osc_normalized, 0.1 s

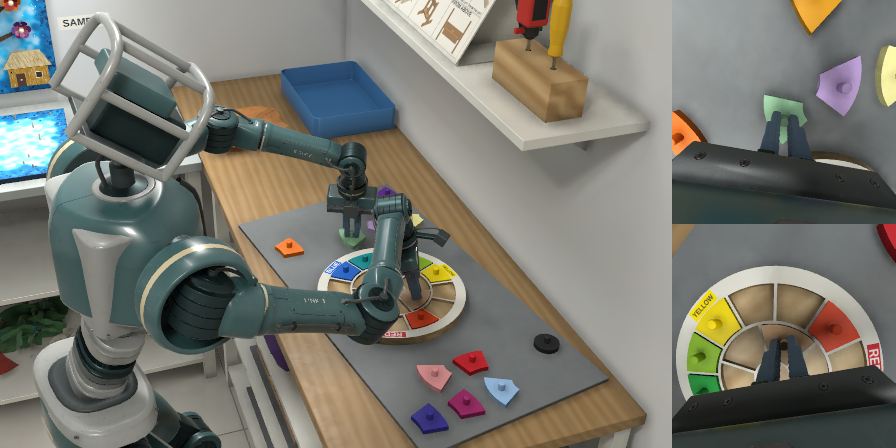R 591 -85 48, 23 -15 -96, -57 -82 -1, 11. L 614 189 35, 9 11 -99, 78 -63 0, 11. Base. Camera -363 -1215 1179, 46 70 -55, 84 -55 1

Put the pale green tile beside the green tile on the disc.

[0.000, 0.000, 0.000, 0.000, 0.000, 0.000, 0.48, 0.000, 0.000, 0.076, 0.000, 0.000, 0.000, 1.00, 0.000, 0.000, 0.000]
